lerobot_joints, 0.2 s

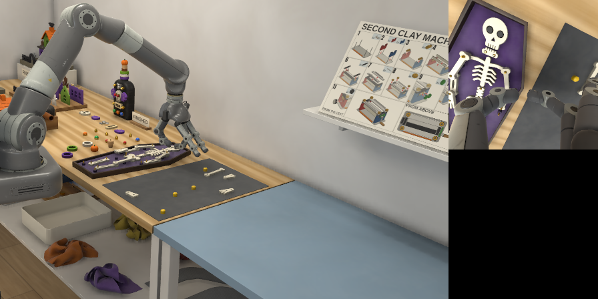R joints -33 35 -26 93 0 66 42, 630 135 65, 0 0 -100, 51 -86 0, 14, tips 0 -20 158, 30 121 160, 0 17 160, -30 124 157. Torso joints 646. Base. Camera -275 -1666 786, 50 80 -34, 86 -51 7
{"j1.pos": -32.6, "j2.pos": 34.9, "j3.pos": -26.4, "j4.pos": 92.8, "j5.pos": -0.2, "j6.pos": 66.0, "j7.pos": 41.6, "grip.pos": 9, "thumb_x.pos": 0.0, "thumb_y.pos": -19.7, "thumb_z.pos": 158.1, "index_x.pos": 30.3, "index_y.pos": 121.4, "index_z.pos": 160.0, "middle_x.pos": 0.0, "middle_y.pos": 17.2, "middle_z.pos": 160.3, "ring_x.pos": -30.3, "ring_y.pos": 124.0, "ring_z.pos": 157.5, "t1.pos": 646.5, "forward.pos": 0.0, "left.pos": 0.0, "turn_left.pos": 0.0}

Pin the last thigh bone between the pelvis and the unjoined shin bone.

{"j1.pos": -27.1, "j2.pos": 38.2, "j3.pos": -27.0, "j4.pos": 87.1, "j5.pos": -0.2, "j6.pos": 69.7, "j7.pos": 39.0, "grip.pos": 9, "thumb_x.pos": 0.0, "thumb_y.pos": -19.6, "thumb_z.pos": 158.2, "index_x.pos": 30.3, "index_y.pos": 125.8, "index_z.pos": 156.1, "middle_x.pos": 0.0, "middle_y.pos": 17.7, "middle_z.pos": 160.3, "ring_x.pos": -30.3, "ring_y.pos": 124.2, "ring_z.pos": 157.2, "t1.pos": 646.4, "forward.pos": 0.0, "left.pos": 0.0, "turn_left.pos": 0.0}
